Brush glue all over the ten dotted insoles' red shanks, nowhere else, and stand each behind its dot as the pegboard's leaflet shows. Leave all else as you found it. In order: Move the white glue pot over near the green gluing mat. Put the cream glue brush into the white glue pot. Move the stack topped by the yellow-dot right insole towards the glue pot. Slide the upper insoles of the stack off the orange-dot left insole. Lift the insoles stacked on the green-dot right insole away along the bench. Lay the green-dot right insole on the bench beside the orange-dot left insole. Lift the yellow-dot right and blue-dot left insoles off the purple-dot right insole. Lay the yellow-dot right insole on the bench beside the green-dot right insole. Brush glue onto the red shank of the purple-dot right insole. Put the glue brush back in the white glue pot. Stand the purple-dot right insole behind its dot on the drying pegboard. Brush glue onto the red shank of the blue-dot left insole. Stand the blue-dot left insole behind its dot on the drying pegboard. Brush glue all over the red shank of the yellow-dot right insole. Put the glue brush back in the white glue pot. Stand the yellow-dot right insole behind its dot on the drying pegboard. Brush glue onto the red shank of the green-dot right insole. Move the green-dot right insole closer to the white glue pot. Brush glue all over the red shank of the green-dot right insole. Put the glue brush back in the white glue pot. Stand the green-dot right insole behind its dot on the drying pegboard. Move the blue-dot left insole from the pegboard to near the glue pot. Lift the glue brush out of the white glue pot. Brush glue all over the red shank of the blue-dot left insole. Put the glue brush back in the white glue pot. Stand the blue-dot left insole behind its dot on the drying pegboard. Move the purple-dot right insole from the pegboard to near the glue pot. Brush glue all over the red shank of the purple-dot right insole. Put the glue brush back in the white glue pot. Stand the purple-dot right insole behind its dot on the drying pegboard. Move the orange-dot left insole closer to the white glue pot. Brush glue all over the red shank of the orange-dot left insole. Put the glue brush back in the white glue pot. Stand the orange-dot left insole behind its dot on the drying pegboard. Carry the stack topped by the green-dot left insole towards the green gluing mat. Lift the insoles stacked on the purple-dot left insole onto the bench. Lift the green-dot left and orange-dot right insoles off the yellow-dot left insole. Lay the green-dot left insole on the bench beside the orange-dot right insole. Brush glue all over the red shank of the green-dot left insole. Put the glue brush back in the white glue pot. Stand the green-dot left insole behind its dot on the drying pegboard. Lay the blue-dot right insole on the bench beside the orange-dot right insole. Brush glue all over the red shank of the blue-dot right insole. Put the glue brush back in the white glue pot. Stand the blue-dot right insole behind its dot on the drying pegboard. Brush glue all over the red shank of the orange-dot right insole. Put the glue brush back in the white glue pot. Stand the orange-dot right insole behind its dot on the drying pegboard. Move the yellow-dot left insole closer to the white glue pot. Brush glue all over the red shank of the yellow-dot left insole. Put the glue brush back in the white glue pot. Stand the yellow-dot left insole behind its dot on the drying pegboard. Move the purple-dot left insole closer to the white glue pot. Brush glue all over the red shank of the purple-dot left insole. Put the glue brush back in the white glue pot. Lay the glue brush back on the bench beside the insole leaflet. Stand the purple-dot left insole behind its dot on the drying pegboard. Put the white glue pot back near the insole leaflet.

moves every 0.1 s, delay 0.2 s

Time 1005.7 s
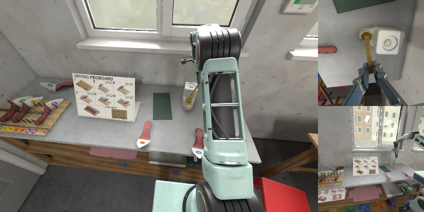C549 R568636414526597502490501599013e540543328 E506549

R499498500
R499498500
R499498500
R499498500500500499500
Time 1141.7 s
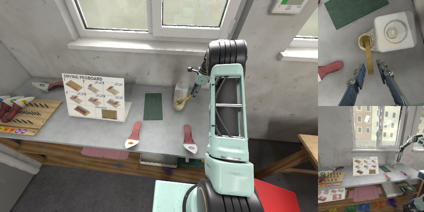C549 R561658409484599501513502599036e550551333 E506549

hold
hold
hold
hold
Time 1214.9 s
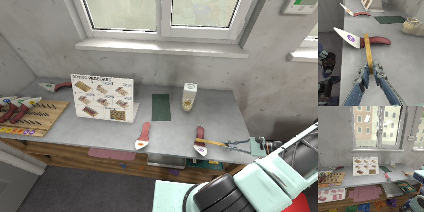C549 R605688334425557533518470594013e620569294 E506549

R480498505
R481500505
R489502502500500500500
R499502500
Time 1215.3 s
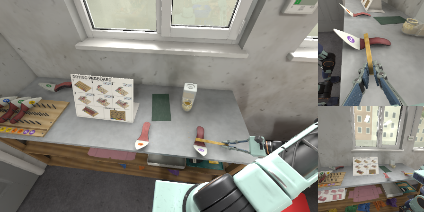C549 R602687334425557533518469594013e619567295 E506549

R509501498500500499500
R516500496
R519500496
R517500496500501500500
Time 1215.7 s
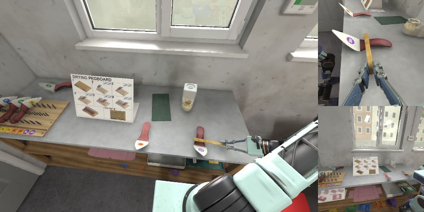C549 R601688334426558533518469594013e619567295 E506549

R503499499
R487497503
R480498505
R481500504
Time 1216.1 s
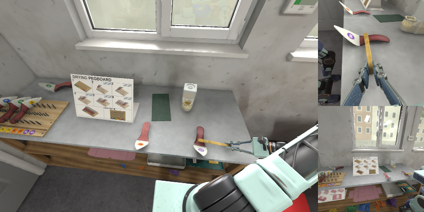C549 R607688333426558534518469593013e620569293 E506549

R489502502
R499502501500500499500
R509501498
R516500496
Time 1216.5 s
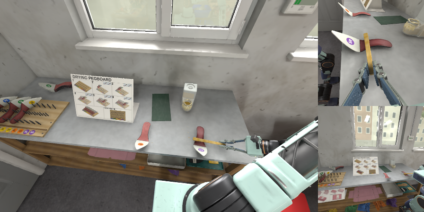C549 R599687335426559534518469593013e619566295 E506549

R519500495
R517500496499500499500
R503498500
R488497503
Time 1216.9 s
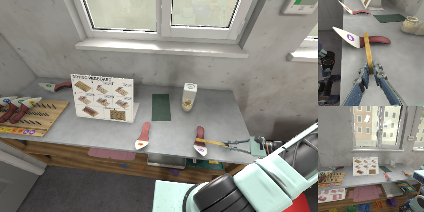C549 R605687333427559534518469593013e620567294 E506549

R480498505
R480500505
R489502502
R500502500
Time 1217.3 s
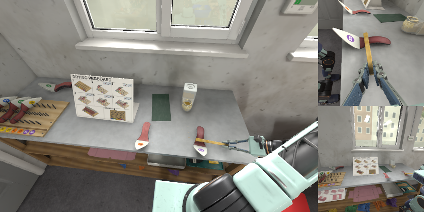C549 R602687334427560533518470594013e618565295 E506549

R509501498500501500500
R515500496
R519500495500500499500
R517500496500500499500
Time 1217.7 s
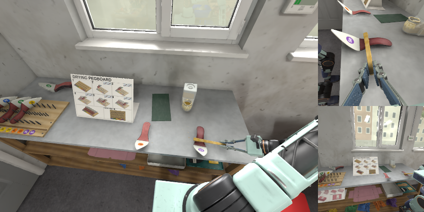C549 R601687334428560533518470594013e618565295 E506549

R503498500
R488497503
R480498505
R480501504
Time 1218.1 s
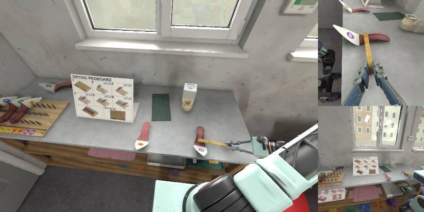C549 R607687333428561534518470594013e619566294 E506549

R489502502
R498502501500500500500
hold
hold
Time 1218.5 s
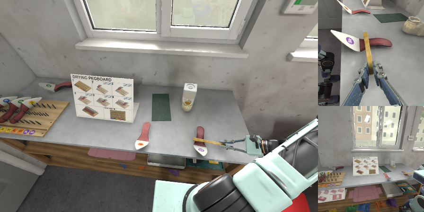C549 R599687334428561534518470594013e618564295 E506549

R501500500500500499500
hold
R501500499
R507500498
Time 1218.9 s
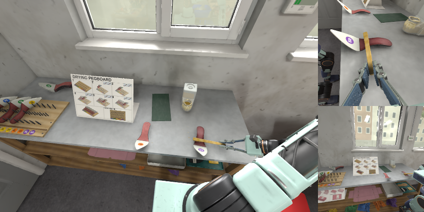C549 R600687335429561534518470594013e618564295 E506549

R515500496
R518501494
R517500496498501500500
R513491514491501501500
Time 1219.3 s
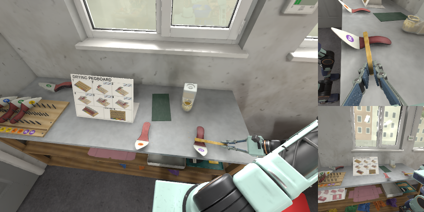C549 R603687334429562534518470594013e618564294 E506549

R508483534482500503500
R507488543475499505500
R507497542471500507500
R507503539476500505500
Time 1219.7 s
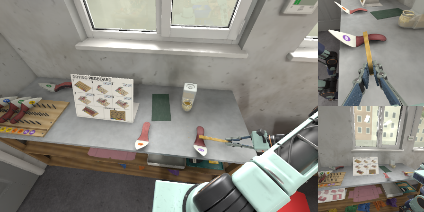C549 R609684340428564525519483597013e615566301 E506549

R506507537486500503500
R504506526494501501500
R501504510
hold
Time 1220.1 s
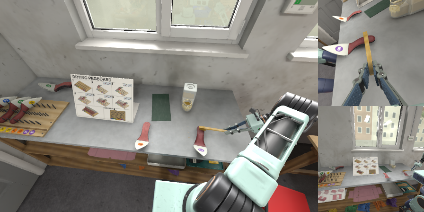C549 R612684357423564502517518597013e609585315 E506549

hold
hold
hold
R500491500
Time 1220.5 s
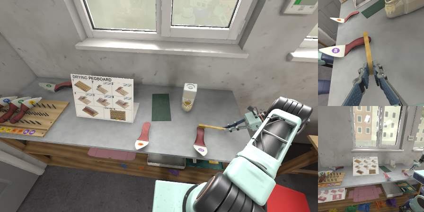C549 R612685360423564502518519596013e609588316 E506549

R498482502500500499500
R490474511501498494500
R481469520502496488500
R475466525503495484500
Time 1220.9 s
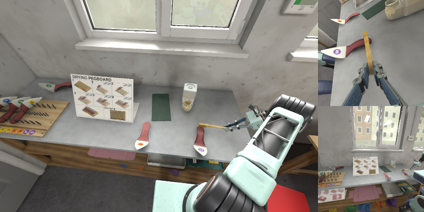C549 R612681360424564502519519596013e608584316 E506549

R474467525503495483500e455442512
R475468525502495484500e454451509
R475468526502495484500e454457505
R475468526502495484500
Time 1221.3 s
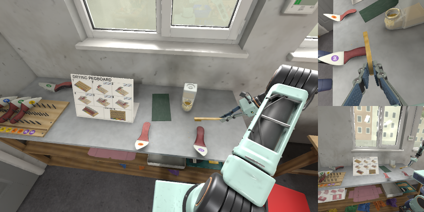C549 R602667370439579501516511598013e593559321 E506549

R475468526502495484500
R475468526502495483500
R474468527501494483500
R474468527500494484500
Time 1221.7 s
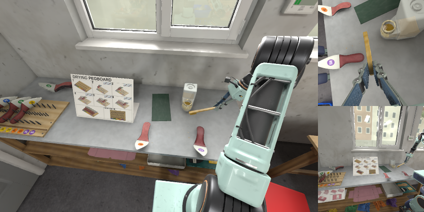C549 R591653381461592501510504599013e573542321 E506549

R475468527500494484500
R475468526500494483500
R476469524500495484500
R481476519500496488500
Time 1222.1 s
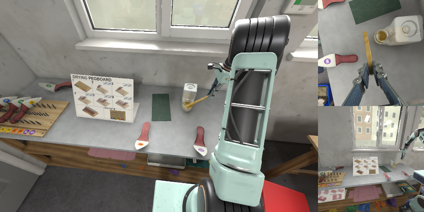C549 R579639392485599499501501600013e554534320 E506549

R488485513500497492500
R495493507
hold
hold
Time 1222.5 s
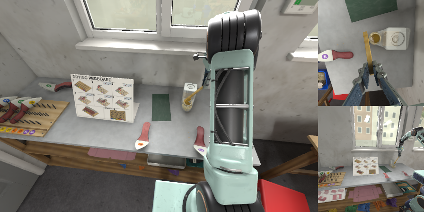C549 R571628401505600499495501600013e542533321 E506549

R498500504500500495500
R496500510501499490500
R494500515501499485500
R495500517501500483500
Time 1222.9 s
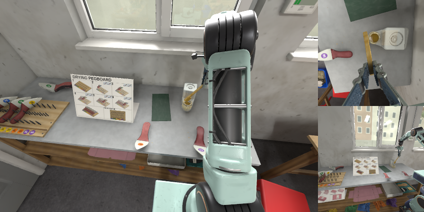C549 R571628401506600499495501600013e540534321 E506549

R495506515501500485500
R495513511501500489500
R496519506
R497523502500500500500
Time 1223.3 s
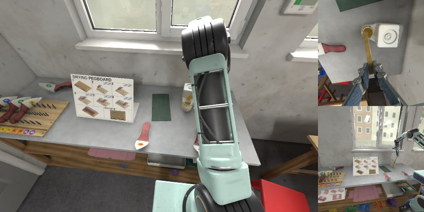C549 R568629408530595501494501600013e530539324 E506549

R499525500500500503500
R502523500500500505500
R503522500500500506500
R503521500500500507500
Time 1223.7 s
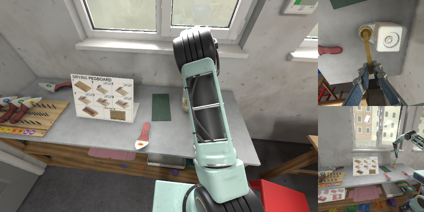C549 R567639410533594501494501600013e527544327 E506549

R505517500500500508500
R506514500500499508500
R508511500500500508500
R508510500500500508500
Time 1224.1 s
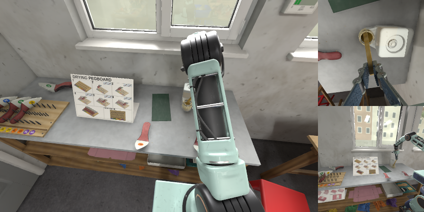C549 R569647410523597501495501600013e533546330 E506549

R509509501500500508500
R509509501500500507500
R507508500500500507500
R506507500500500506500
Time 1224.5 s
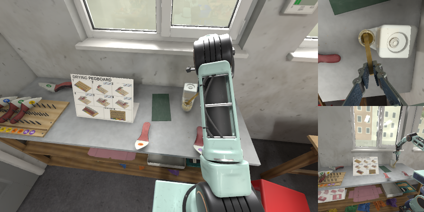C549 R572652410511599500494501600013e541548332 E506549

hold
R501501500500500501527
hold
hold
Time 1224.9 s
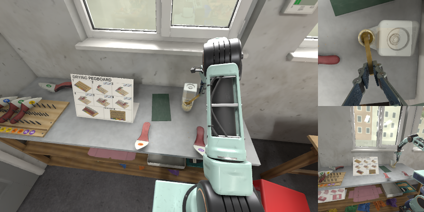C549 R575655410503600500494500600013e547551333 E506549

hold
hold
hold
hold
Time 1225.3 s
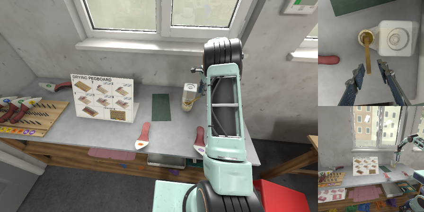C549 R575655410503600500494500600040e548551333 E506549

hold
hold
hold
R500498500
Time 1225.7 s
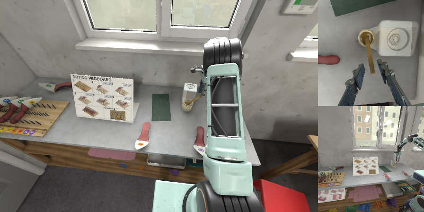C549 R575655410503600500494500600040e547551333 E506549

R500490500
R500481498500499500488
R500473486502498505500
R501471470505496511500
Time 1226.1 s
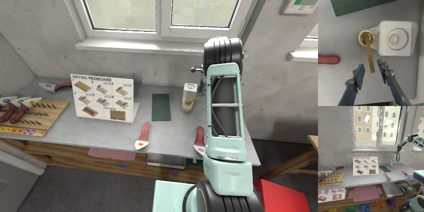C549 R575653410503600500494500600040e547550332 E506549

R504477453509494518500
R505488442511493523500
R506497437512492525500
R505504437512491524500
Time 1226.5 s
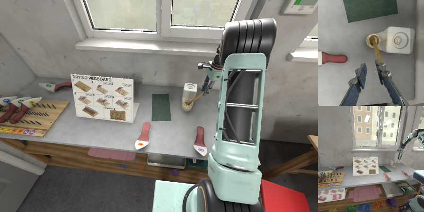C549 R575643401492600506490494599028e554534320 E506549

R504511437513492524500
R504516438514493524500
R505521439514493523500
R505525442514494522500
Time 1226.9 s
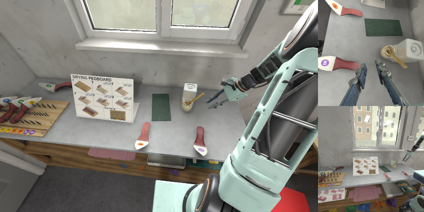C549 R578643371453585522485468594028e575524301 E506549

R504531444514495521500
R505534446514495520500
R504536448514496519500e556561484
R504540450513497517500e551569481
